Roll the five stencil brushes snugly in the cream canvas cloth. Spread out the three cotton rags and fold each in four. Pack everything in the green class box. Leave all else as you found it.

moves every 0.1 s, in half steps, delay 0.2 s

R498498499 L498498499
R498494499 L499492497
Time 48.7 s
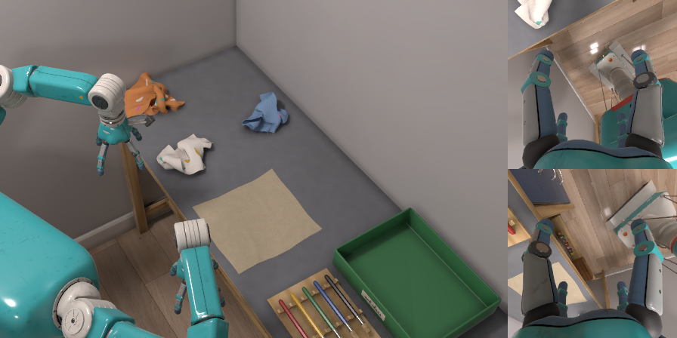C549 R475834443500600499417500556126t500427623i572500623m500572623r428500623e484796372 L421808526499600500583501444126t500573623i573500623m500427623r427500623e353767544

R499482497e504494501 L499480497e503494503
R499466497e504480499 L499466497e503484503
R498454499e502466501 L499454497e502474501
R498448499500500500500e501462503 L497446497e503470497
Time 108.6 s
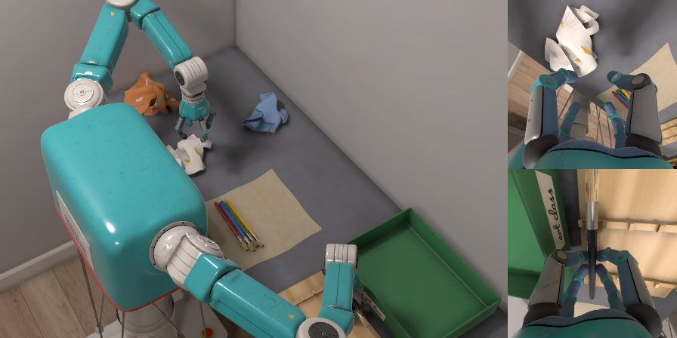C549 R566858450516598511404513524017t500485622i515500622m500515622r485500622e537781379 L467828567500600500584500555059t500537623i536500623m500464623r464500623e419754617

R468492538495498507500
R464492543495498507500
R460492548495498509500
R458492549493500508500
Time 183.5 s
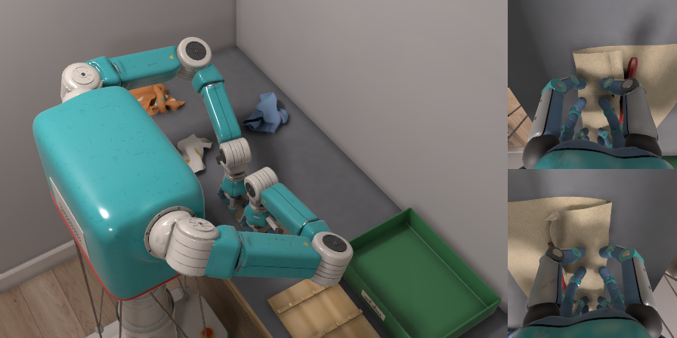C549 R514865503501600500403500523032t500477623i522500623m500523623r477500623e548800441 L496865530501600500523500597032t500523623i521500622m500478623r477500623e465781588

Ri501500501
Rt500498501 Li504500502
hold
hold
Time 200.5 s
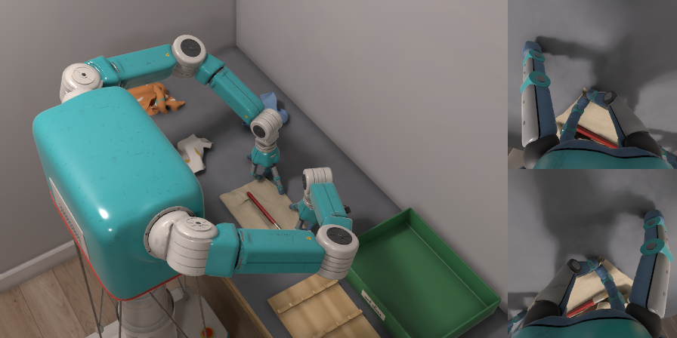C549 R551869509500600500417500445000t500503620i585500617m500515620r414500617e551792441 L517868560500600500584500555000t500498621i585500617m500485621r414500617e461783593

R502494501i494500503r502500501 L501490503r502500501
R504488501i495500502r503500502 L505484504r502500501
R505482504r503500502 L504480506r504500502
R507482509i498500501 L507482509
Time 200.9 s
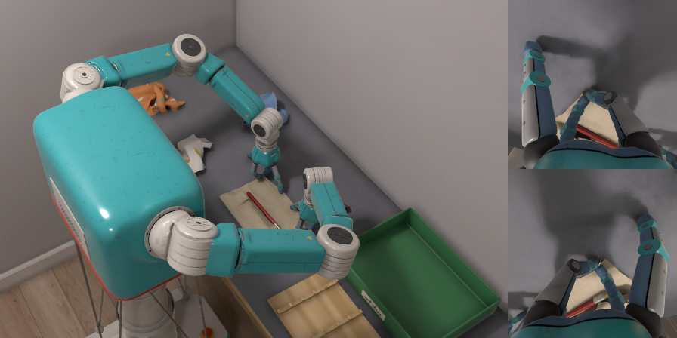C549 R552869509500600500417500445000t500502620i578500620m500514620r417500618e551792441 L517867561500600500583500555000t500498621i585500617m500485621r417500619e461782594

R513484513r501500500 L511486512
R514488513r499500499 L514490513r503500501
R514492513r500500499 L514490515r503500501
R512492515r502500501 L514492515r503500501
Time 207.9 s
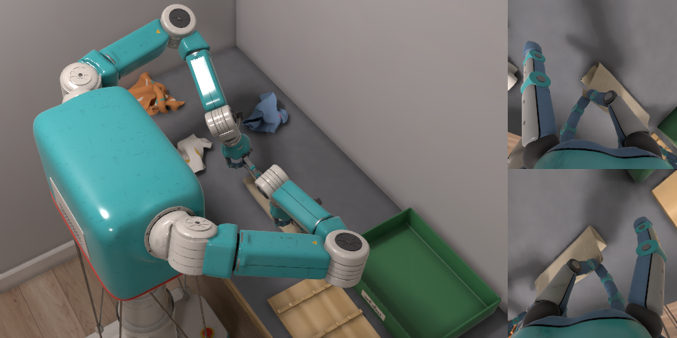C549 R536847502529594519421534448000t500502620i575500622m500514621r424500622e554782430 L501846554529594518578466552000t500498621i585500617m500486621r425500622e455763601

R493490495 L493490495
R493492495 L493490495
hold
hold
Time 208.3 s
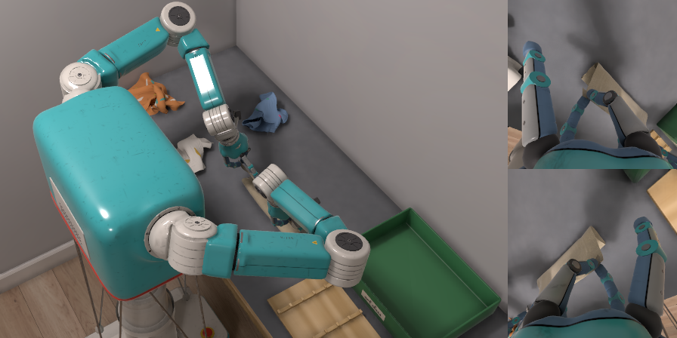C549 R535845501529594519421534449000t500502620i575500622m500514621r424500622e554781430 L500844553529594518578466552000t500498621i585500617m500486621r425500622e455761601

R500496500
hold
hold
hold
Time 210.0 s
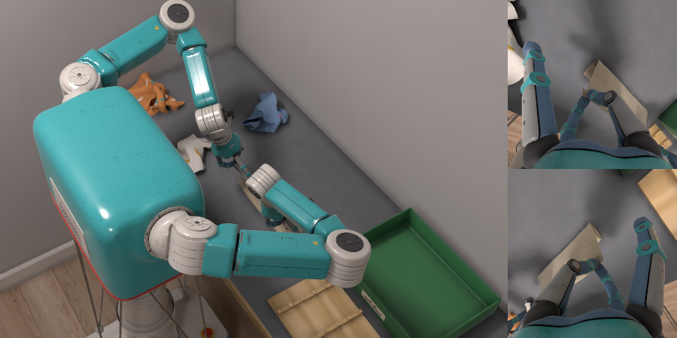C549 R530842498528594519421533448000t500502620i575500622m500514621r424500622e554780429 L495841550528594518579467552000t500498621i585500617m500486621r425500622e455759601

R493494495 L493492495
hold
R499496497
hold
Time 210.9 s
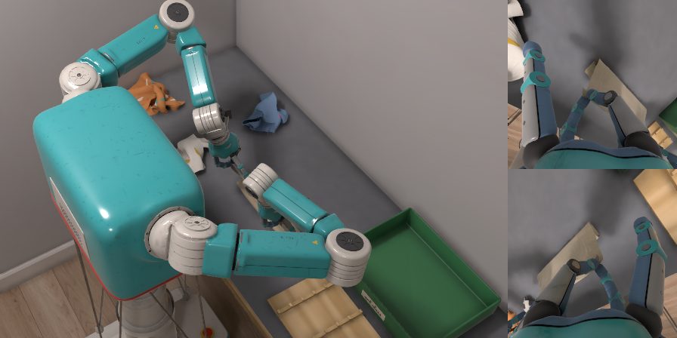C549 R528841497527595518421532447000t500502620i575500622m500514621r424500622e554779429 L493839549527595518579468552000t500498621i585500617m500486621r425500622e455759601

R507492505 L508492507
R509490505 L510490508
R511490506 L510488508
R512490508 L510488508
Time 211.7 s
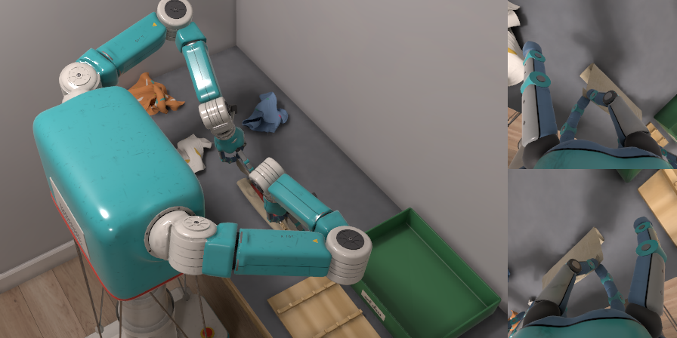C549 R532838500527595518421532448000t500502620i575500622m500514621r424500622e555778430 L498837552527595518579468552000t500498621i585500617m500486621r425500622e454757602

R513490506 L514490509e497492501
R512492508 L514492509e497496503
R512492508 L512492508e497496503
R510492508 L512490508e497492501
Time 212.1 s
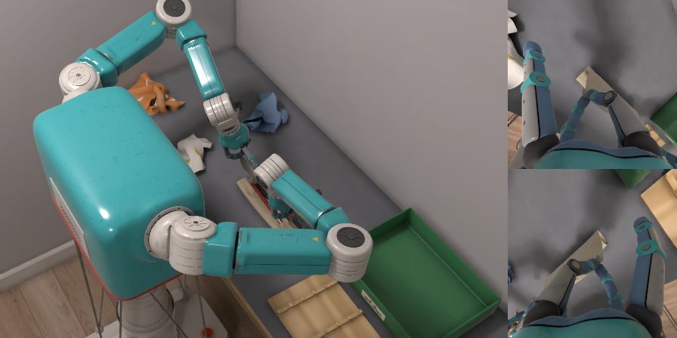C549 R535837501527595518421532448000t500502620i575500622m500514621r424500622e555775430 L501835554527595517579468552000t500498621i585500617m500486621r425500622e454755602

R513490506 L508488507
R511490506 L503488503
R502488501 L498486499
R495488496 L493486495
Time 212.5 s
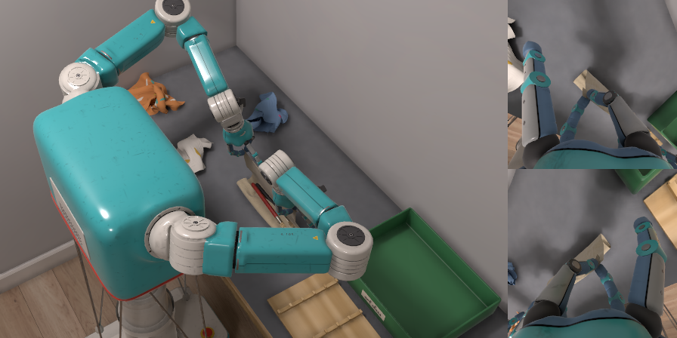C549 R538835503527595518421532448000t500502620i575500622m500514621r424500622e555775430 L503834555527595517579468552000t500498621i585500617m500486621r425500622e453754602

R493490495 L491490495
R495492496 L492492497
L496494499
hold
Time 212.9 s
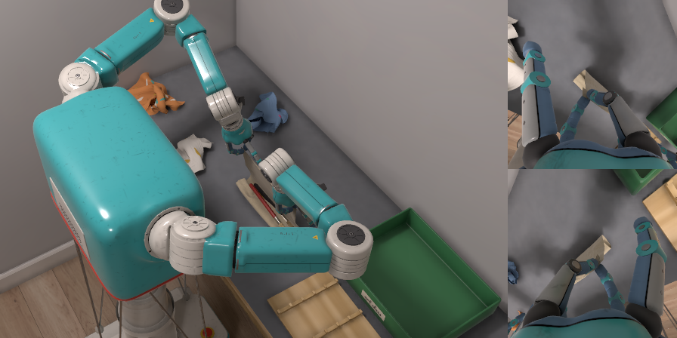C549 R537834503527595518421532448000t500502620i575500622m500514621r424500622e555774430 L502832555527595517579468552000t500498621i585500617m500486621r425500622e453753602

hold
hold
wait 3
R491500495 L493502495
R486504491 L486506491
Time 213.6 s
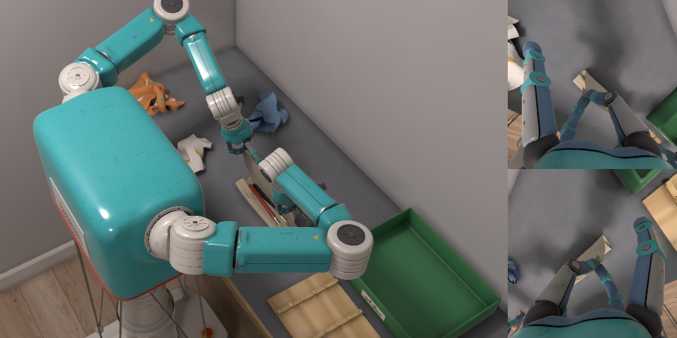C549 R537834503527595518421532448000t500502620i575500622m500514621r424500622e555773430 L502832555527595518579468552000t500498621i585500617m500486621r425500622e453753602

R481508487 L481508489
R480510485499500502500 L479510486499500502500
R476510483 L475514485
R475512481497500501500 L474514483497500501500
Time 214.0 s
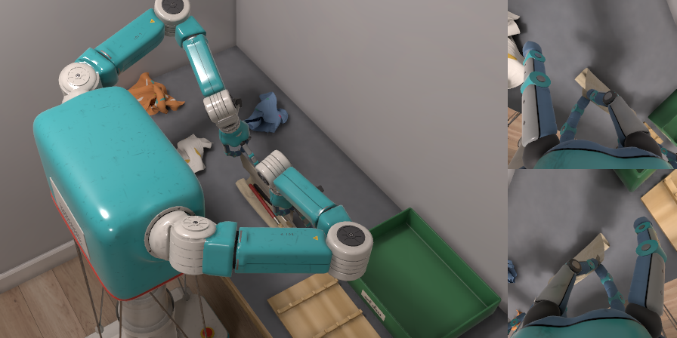C549 R535835501527595518421532448000t500502620i575500622m500514621r424500622e555774430 L500833553527595518579468552000t500498621i585500617m500486621r425500622e453754602

R475514481497500501500 L472514482497500501500
R474514483499500504500 L474514483499500504500
R474516483499500504500 L474516483499500504500
R476518483497500503500 L475518485499500504500
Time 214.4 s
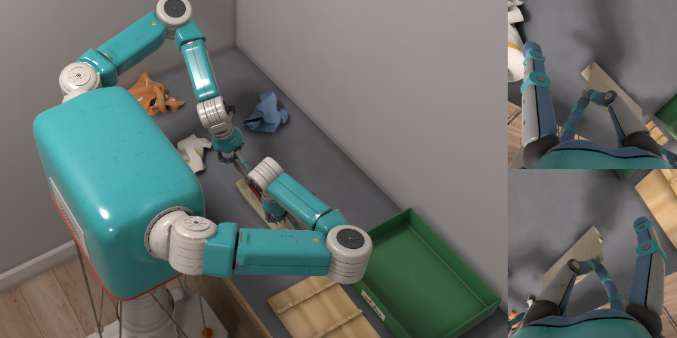C549 R530838498526595517421531447000t500502620i575500622m500514621r424500622e555777429 L495837550526595516579469553000t500498621i585500617m500486621r425500622e454756602

R478520484497500503500e500508500 L475520485497500503500
R479520486497500503500e499510502 L475522485497500503500
R479522486499500504500 L479524486499500504500
R479524486498500506500 L481524487498500506500e509514493
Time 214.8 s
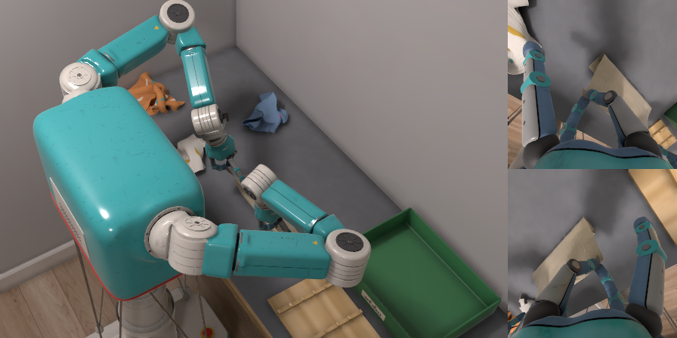C549 R525843495523596515420527447000t500502620i575500622m500514621r424500622e554780429 L490841547523596515580472553000t500498621i585500617m500486621r425500622e455760601

R483526488496500505500 L483524488496500505500
R485526488497500503500 L482526490497500503500
R486528491496500505500 L484530492496500505500
R488528492496500505500 L488530492496502505500
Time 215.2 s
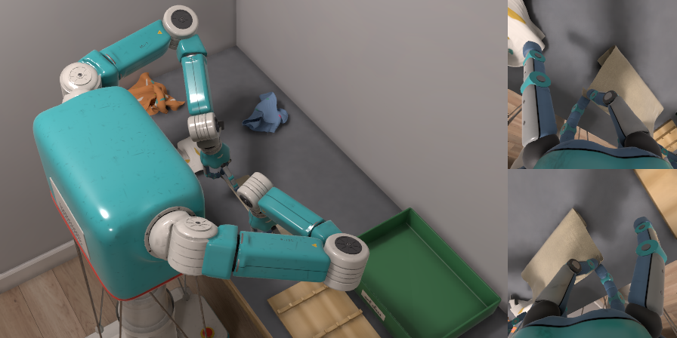C549 R521848492520597513419524446000t500502620i575500622m500514621r424500622e554784429 L486847544520597513581476554000t500498621i585500617m500486621r425500622e457764600

R490530492496500505500 L490530492498502506500
R491530495 L489530494498500506500
R493530495499500504500 L493530495497500503500
R495530496499500504500 L494532498497500503500
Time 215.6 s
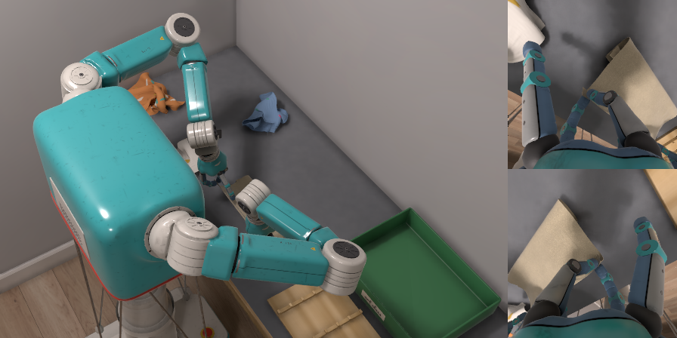C549 R518855490516598510418519446000t500502620i575500622m500514621r424500622e553789429 L483854542516598510582481554000t500498621i585500617m500486621r425500622e458770599

R496530499497500503500 L496532499
R498530499497500503500 L498530499499500502500e501522496
R502526501 L500526500499500502500e504512495
R504520501 L504520501e501514496
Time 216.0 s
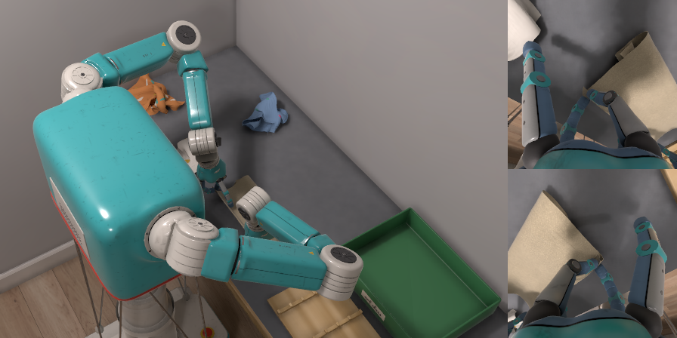C549 R517862489514599509418516445000t500502620i575500622m500514621r424500622e551794429 L482861541514599509583484554000t500498621i585500617m500485621r425500622e457776599

R505514504 L505516504e498514499
R505510504 L503510503e497510501
L502504501e500504500
R500500500
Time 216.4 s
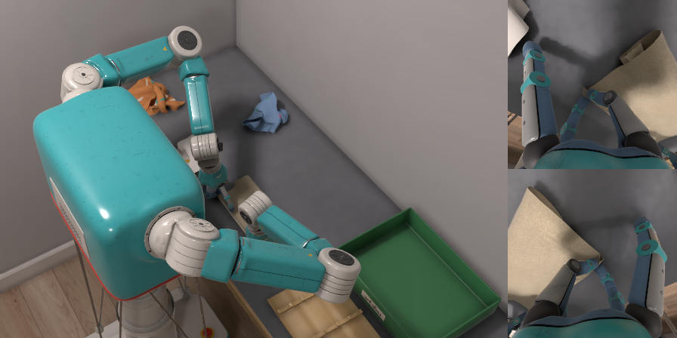C549 R518868490513599508418515445000t500502620i575500622m500514621r424500622e551796429 L482866542513599508583485554000t500498621i585500617m500485621r425500622e458779598

hold
hold
Rt500511492 Lm500519489
R498496499t500504496i505500498m500487494r495500497 Lt500496495i502500498m500514493r495500497
Rt500489501i512500494m500498499r488500493 Lt500511501i505500496m500503499r488500494
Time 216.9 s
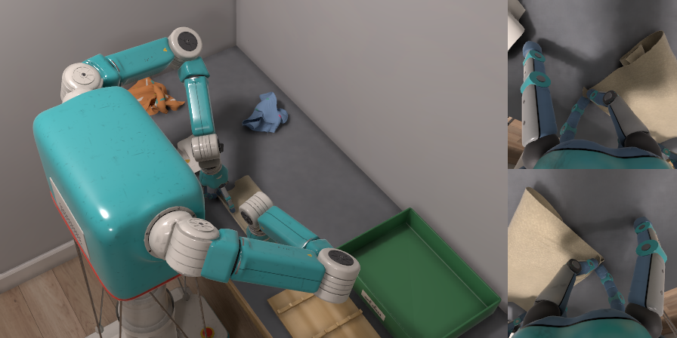C549 R518869490513599508418515445000t500502620i575500622m500514621r424500622e550797429 L483867542513599508583485554000t500498621i585500617m500485621r425500622e458779598

Rt500483501i515500491m500506502r485500491 Lt500519502i510500492m500494502r481500488
Rt500479503m500509503r486500490 Lt500521502m500491503r485500489
Ri510500493m500508503r489500492 Lt500514502i507500494r491500492
Rt500493501i507500494 Lt500506501m500496501r497500497
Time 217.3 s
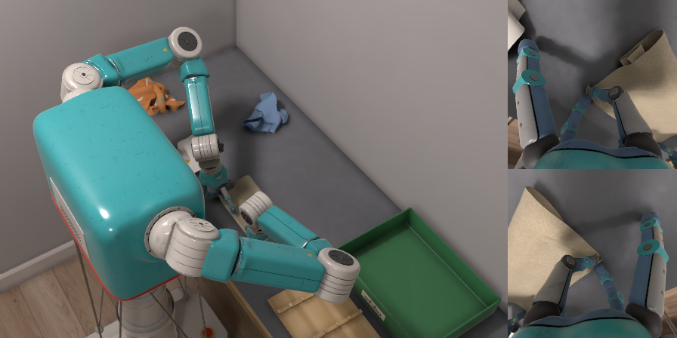C549 R518868490513599508418515445006t500493621i585500617m500513620r414500616e550797429 L483867542513599508583485554007t500508622i589500614m500487621r413500616e458779598

L498498499t500501500r497500497
R499498497m500503501 Lr495500495
R497498497m500504501
L496496499m500498501r494500495
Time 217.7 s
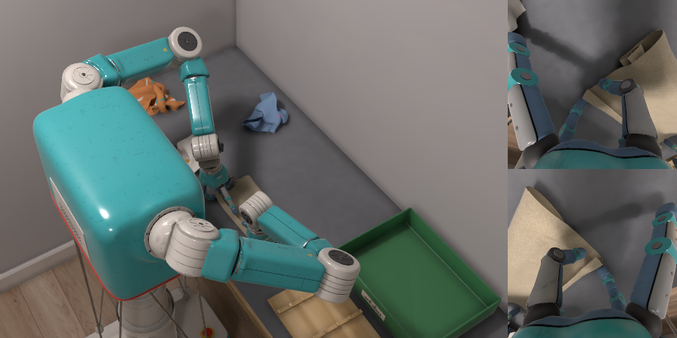C549 R518868490513599508418515445026t500479623i595500609m500519622r403500608e550796429 L483867542513599508583485554027t500521623i596500608m500480623r408500612e458779598

R496498499m500504501 Lr497500497
Rm500504502 Lr497500497
R496498499 L499498497m500499500
Lr497500497
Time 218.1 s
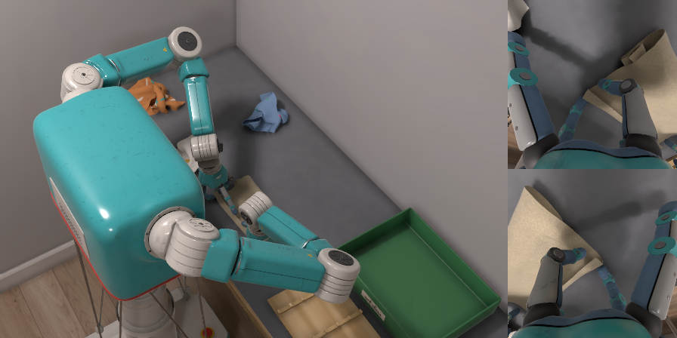C549 R518868490513599508418515445027t500479623i596500608m500520622r403500608e550797429 L482867542513599508583485554028t500521623i596500608m500479623r405500610e458779598

hold
Rm500504502
hold
hold
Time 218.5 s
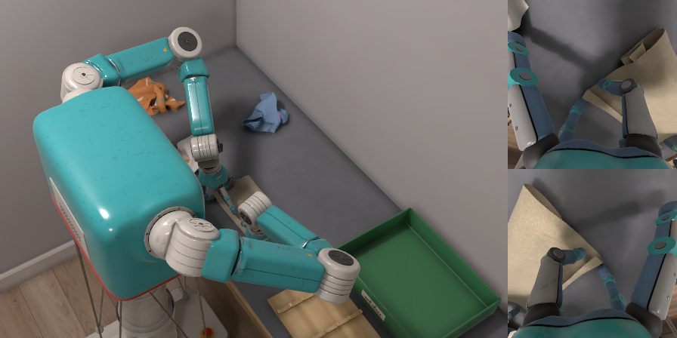C549 R518868490513599508418515445027t500479623i596500608m500520623r403500608e550797429 L482867542513599508583485554028t500521623i596500608m500479623r406500611e458779598

L498496499
Rm500505502 Lm500500501
R499492497 L498490499m500501500
R499482497e504486501 L498482499m500501500
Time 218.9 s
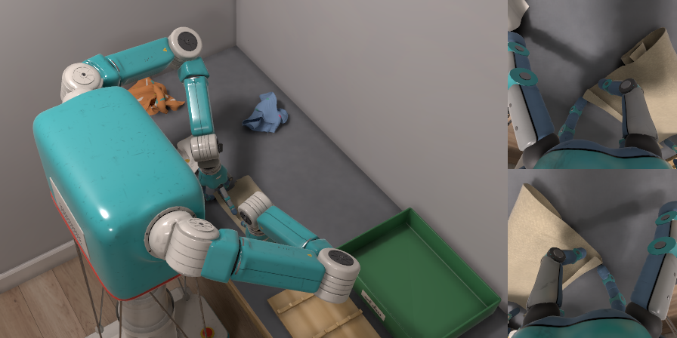C549 R518868490513599508418515445027t500479623i596500608m500520623r403500608e550797429 L482867542513599508583485554028t500521623i596500608m500479623r406500611e458779598

R500472500500502500500m500502500e508478503 L500472500
R502462501m500498499 L502462501497498501500
R505456504499508504500 L506456500497492503500
R512456508497516508500m500498499 L514456503496484505500
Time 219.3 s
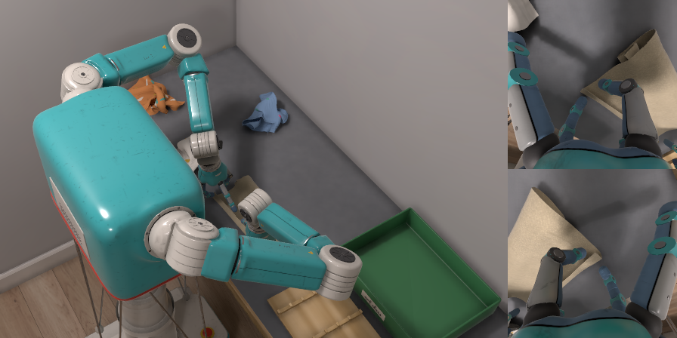C549 R518864490513599508417515446031t500479623i596500608m500524624r403500608e551794429 L482863542513599508583485554028t500521623i596500608m500479623r406500611e458777598

R516460514495522509500m500498499 L520458505493478508500
R518464517494524511500 L523462506490474509500e496474505
R518468517494524513500 L524468504490474509500e496480505
R518470515494524511500 L524470504493476508500
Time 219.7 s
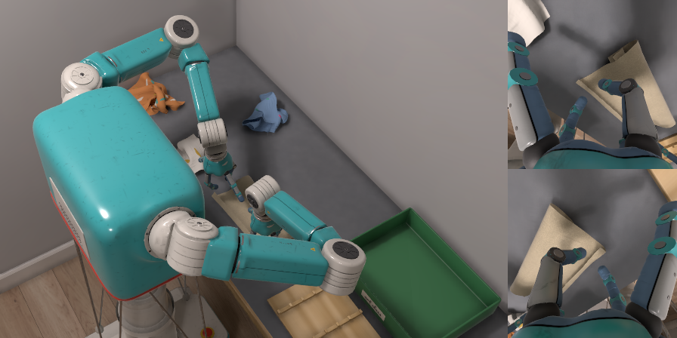C549 R521855493507600504409508459028t500479623i596500608m500521623r403500608e553788430 L486853543506600504574493567028t500521623i596500608m500480623r406500611e456770600

R513476511497520508500 L518476504494482506500
R507484509498514506500 L512482502496488505500
R505488504 L506488500499492504500
R502494501499502502500
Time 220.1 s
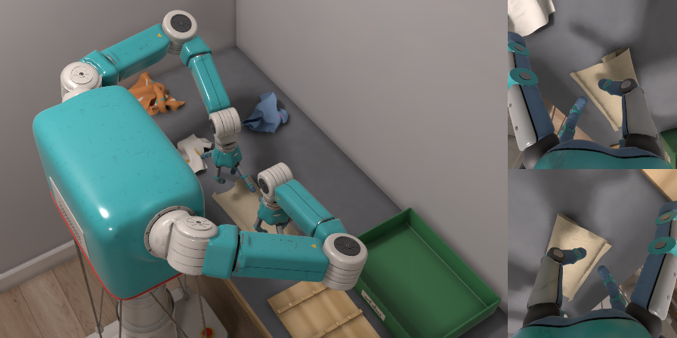C549 R524850495501600501404501472028t500479623i596500608m500521623r403500608e553786431 L490849543501600500564499576028t500521623i596500608m500480623r406500611e456768601

L498498499
R498498499
hold
hold
Lt500501500m500499500r498500498
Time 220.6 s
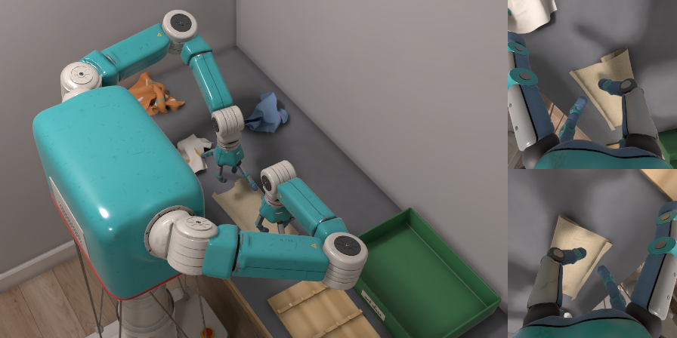C549 R524849496500600500404500473028t500479623i596500608m500521623r403500608e553785431 L491848543500600500563500578028t500521623i596500608m500480623r406500611e456768601

Lt500510504i496500504m500490503r502500502
Lt500525505i488500509m500472505r510500507
Lt500541502i480500513m500457501r517500510
Lt500540497i480500512m500458497r518500510
Lm500472495r512500506
Lt500514496i493500503
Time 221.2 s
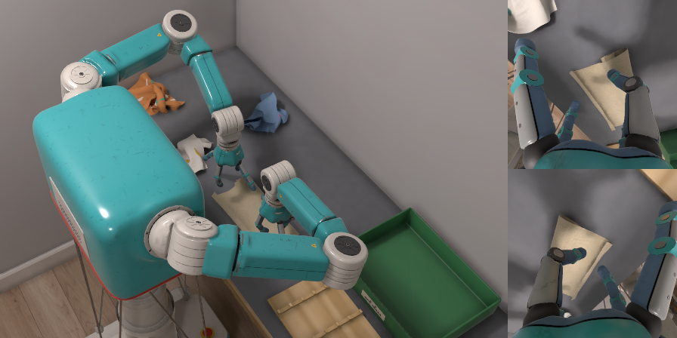C549 R524849496500600500404500473028t500479623i596500608m500521623r403500608e553785431 L491848543500600500563500578076t500545628i586500616m500455628r415500617e456768601

hold
hold
Rt500499501m500501501 Lt500500499
Rt500490504i496500504m500510504r505500504 Lt500499500
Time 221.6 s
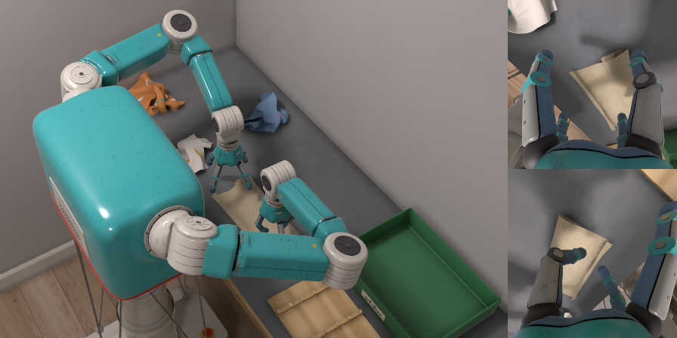C549 R524849496500600500404500473028t500479623i596500608m500521623r403500608e553785431 L491848543500600500563500578126t500573623i573500623m500428624r427500623e456768601

Rt500475505i488500509m500528505r513500509
Rt500459501i481500512m500542501r519500512
Rt500460496i481500511m500541496r518500510
Rt500474496i487500507m500528495
